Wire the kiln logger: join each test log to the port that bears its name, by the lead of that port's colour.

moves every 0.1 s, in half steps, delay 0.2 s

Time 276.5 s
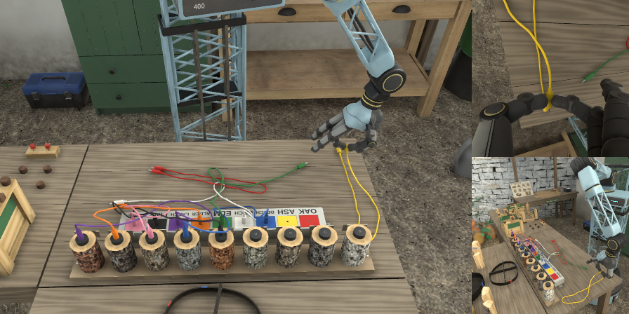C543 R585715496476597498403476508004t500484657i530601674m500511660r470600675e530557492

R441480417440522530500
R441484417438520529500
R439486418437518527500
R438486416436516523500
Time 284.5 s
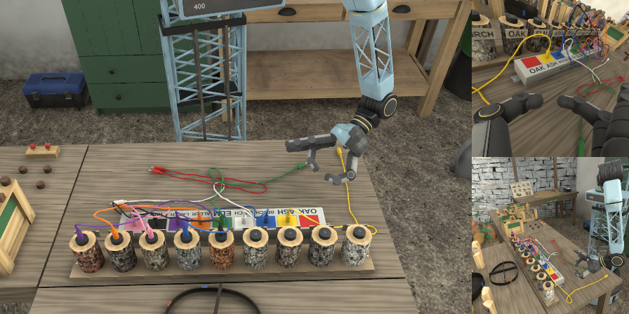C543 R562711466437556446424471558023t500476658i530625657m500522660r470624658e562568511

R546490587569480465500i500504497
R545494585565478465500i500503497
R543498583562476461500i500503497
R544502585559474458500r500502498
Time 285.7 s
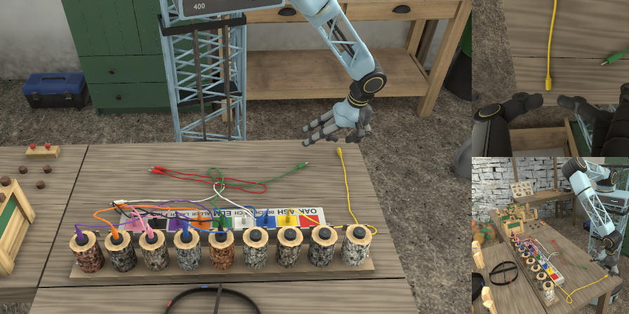C543 R586720510492599513400492499023t500476658i530625657m500522660r470623659e518562485

hold
R499510498
R501520496499498498500
R500534494499494498500
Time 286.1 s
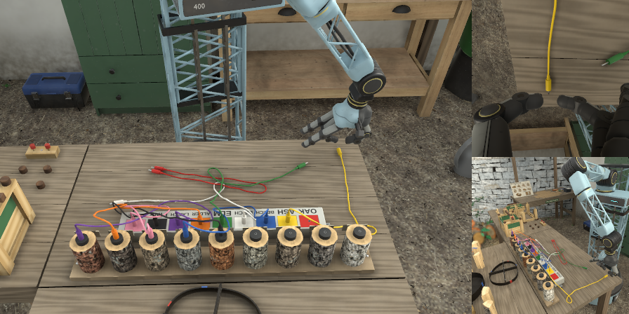C543 R586720510493599514400493499023t500476658i530625657m500522660r470623659e518563485

R499542496500494500500
R499542498500496500500
R499536498
R500524500
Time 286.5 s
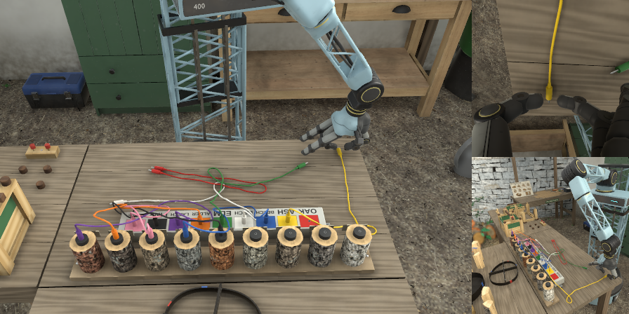C543 R586728509492599514400493496023t500476658i530625657m500522660r470623659e519568484

R501516502
hold
hold
Rt500499502
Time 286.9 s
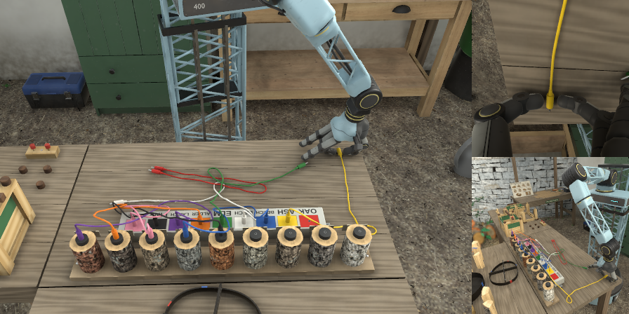C543 R586732509493599513400493495022t500477656i530625657m500522660r470623659e520573484

hold
Rt500500502m500499500r500502498
Rt500503502m500495500
hold
R498504499t500503501m500495500
Rt500503501m500495500
Rm500495500
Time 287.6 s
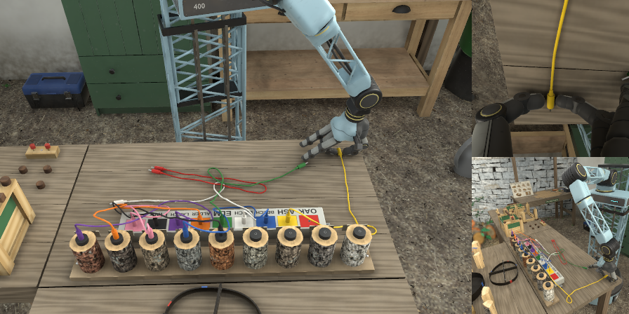C543 R586732509493599513400494495016t500479657i530625657m500518660r470622659e520573484

Rt500503501m500495500
Rt500503501m500495500
Rt500502499i500499501m500495497r500502498
Rt500509495i500494505m500483489r500499501
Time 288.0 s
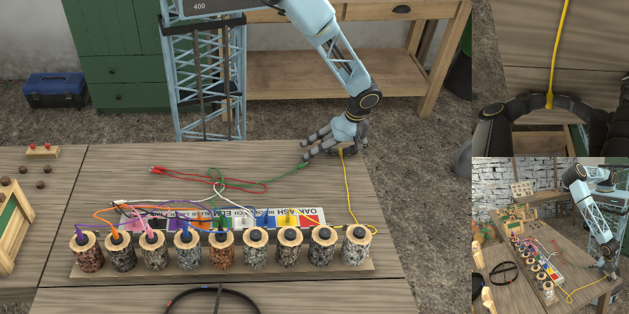C543 R586732509493599513400494495009t500481657i530625657m500513660r470622659e520573484

Rt500516490i500493506m500473480r500496504
Rt500518489i500492506m500471478r500492506
Rt500519489i500492506m500471479r500491507
Ri500492506r500492506
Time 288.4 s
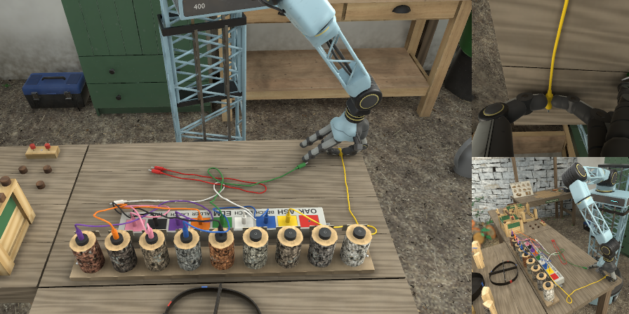C543 R586732509493599513400494495004t500483656i530620661m500511659r470620661e520573484

Ri500492505r500492505
Ri500492505m500470479r500495503
Ri500492505r500496503
Ri500492505r500494503
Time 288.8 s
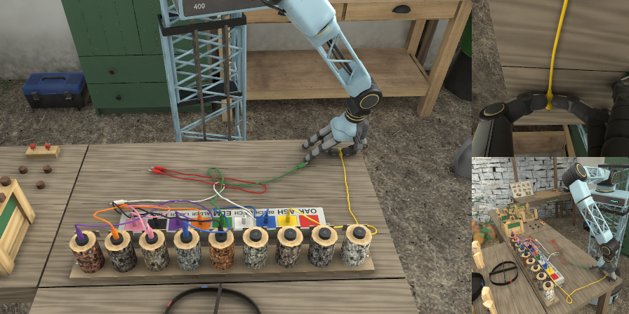C543 R586732509493599513400493495004t500484656i530614665m500511659r470610669e521573484

Ri500492505m500470478r500495503
R500500500i500492505r500501499
R501486502
R502464501i500492505
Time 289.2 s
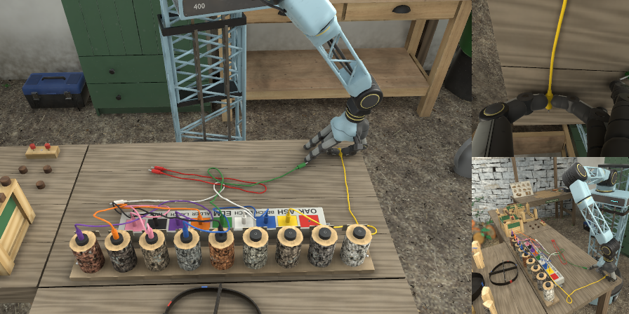C543 R586732509492599513400492496004t500484656i530612667m500511659r470602674e521573484

R500424500i500492505e478440504
R498390501i500492504e467412509
R498368499498502501500i500492504
R497364497495504506500
